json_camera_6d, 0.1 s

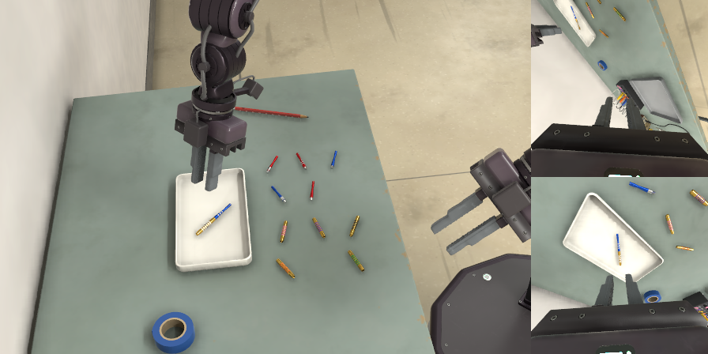R -100 3 1234, -14 86 49, 77 40 -49, 21. L 240 77 989, -76 58 30, 59 80 -3, 24. Camera 955, -7 -72 -69
{"right": {"position": [-0.100, 0.003, 1.234], "rotation": [0.623, -0.306, 0.720, 0.770, 0.404, -0.495], "gripper": 0.021}, "left": {"position": [0.240, 0.077, 0.989], "rotation": [0.260, -0.153, 0.953, 0.594, 0.804, -0.033], "gripper": 0.024}}

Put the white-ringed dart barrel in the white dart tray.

{"right": {"position": [-0.098, -0.016, 1.220], "rotation": [0.623, -0.310, 0.718, 0.770, 0.404, -0.494], "gripper": 0.040}, "left": {"position": [0.240, 0.077, 0.989], "rotation": [0.260, -0.152, 0.954, 0.594, 0.804, -0.034], "gripper": 0.024}}
